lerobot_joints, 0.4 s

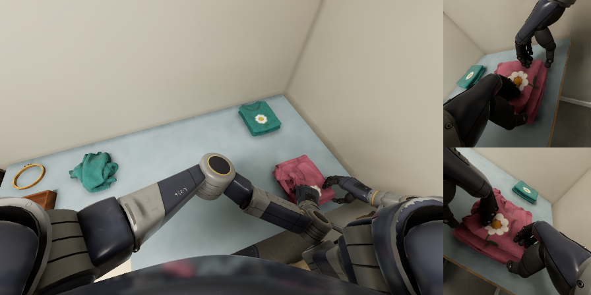R joints 93 16 -27 79 51 -99 -82, 295 -449 62, 4 19 -98, 91 39 11, 42, tips 15 18 124, 22 76 126, 4 75 124, -13 76 121, -28 77 110. L joints -51 58 -91 51 18 -66 103, 258 -333 61, 5 -14 -99, -90 42 -11, 42, tips 15 -18 124, 21 -76 125, 4 -75 125, -13 -75 122, -27 -77 109. Torso joints 683. Base. Head 0 58. Camera 98 1 730, 53 0 -85, 0 -100 0
{"right_j1.pos": 93.3, "right_j2.pos": 15.9, "right_j3.pos": -27.4, "right_j4.pos": 79.5, "right_j5.pos": 51.5, "right_j6.pos": -99.5, "right_j7.pos": -81.6, "right_grip.pos": 44, "right_thumb_x.pos": 15.1, "right_thumb_y.pos": 18.1, "right_thumb_z.pos": 124.1, "right_index_x.pos": 21.6, "right_index_y.pos": 75.5, "right_index_z.pos": 125.7, "right_middle_x.pos": 4.3, "right_middle_y.pos": 75.4, "right_middle_z.pos": 124.5, "right_ring_x.pos": -12.6, "right_ring_y.pos": 75.7, "right_ring_z.pos": 121.1, "right_little_x.pos": -28.0, "right_little_y.pos": 77.5, "right_little_z.pos": 109.6, "left_j1.pos": -51.5, "left_j2.pos": 58.2, "left_j3.pos": -91.2, "left_j4.pos": 51.3, "left_j5.pos": 17.8, "left_j6.pos": -66.0, "left_j7.pos": 103.3, "left_grip.pos": 44, "left_thumb_x.pos": 15.1, "left_thumb_y.pos": -18.1, "left_thumb_z.pos": 124.3, "left_index_x.pos": 21.0, "left_index_y.pos": -75.7, "left_index_z.pos": 125.3, "left_middle_x.pos": 4.0, "left_middle_y.pos": -75.4, "left_middle_z.pos": 124.6, "left_ring_x.pos": -12.5, "left_ring_y.pos": -75.4, "left_ring_z.pos": 121.7, "left_little_x.pos": -27.5, "left_little_y.pos": -77.3, "left_little_z.pos": 109.2, "t1.pos": 683.4, "forward.pos": 0.0, "left.pos": 0.0, "turn_left.pos": 0.0, "pan.pos": -0.1, "tilt.pos": 58.0}

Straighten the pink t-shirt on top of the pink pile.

{"right_j1.pos": 92.3, "right_j2.pos": 15.8, "right_j3.pos": -28.0, "right_j4.pos": 78.7, "right_j5.pos": 50.4, "right_j6.pos": -98.3, "right_j7.pos": -80.8, "right_grip.pos": 30, "right_thumb_x.pos": 15.1, "right_thumb_y.pos": 24.3, "right_thumb_z.pos": 124.1, "right_index_x.pos": 21.2, "right_index_y.pos": 66.4, "right_index_z.pos": 125.6, "right_middle_x.pos": 4.4, "right_middle_y.pos": 69.9, "right_middle_z.pos": 125.5, "right_ring_x.pos": -12.6, "right_ring_y.pos": 68.6, "right_ring_z.pos": 121.1, "right_little_x.pos": -28.0, "right_little_y.pos": 71.9, "right_little_z.pos": 109.6, "left_j1.pos": -51.8, "left_j2.pos": 58.1, "left_j3.pos": -90.6, "left_j4.pos": 49.3, "left_j5.pos": 19.1, "left_j6.pos": -64.3, "left_j7.pos": 101.9, "left_grip.pos": 30, "left_thumb_x.pos": 15.1, "left_thumb_y.pos": -25.6, "left_thumb_z.pos": 124.3, "left_index_x.pos": 21.0, "left_index_y.pos": -69.0, "left_index_z.pos": 125.3, "left_middle_x.pos": 4.1, "left_middle_y.pos": -69.7, "left_middle_z.pos": 125.5, "left_ring_x.pos": -12.5, "left_ring_y.pos": -67.1, "left_ring_z.pos": 121.7, "left_little_x.pos": -27.6, "left_little_y.pos": -68.5, "left_little_z.pos": 109.1, "t1.pos": 682.2, "forward.pos": -0.2, "left.pos": 0.0, "turn_left.pos": 0.0, "pan.pos": -0.1, "tilt.pos": 58.0}
